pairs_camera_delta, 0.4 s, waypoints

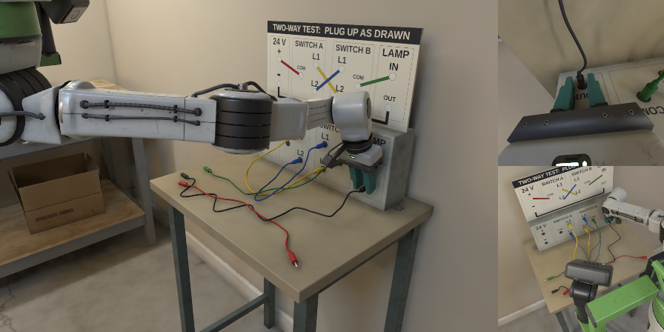R 291 49 973, 28 78 56, -63 -29 72, 26. Base. Camera 499, -2 -92 -40

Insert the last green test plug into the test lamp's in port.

position x=-51 y=-65 z=-53 rotation rx=-0.2 ry=-13.2 rz=-5.5 | base forward=+0 left=+0 turn_left=+0.0
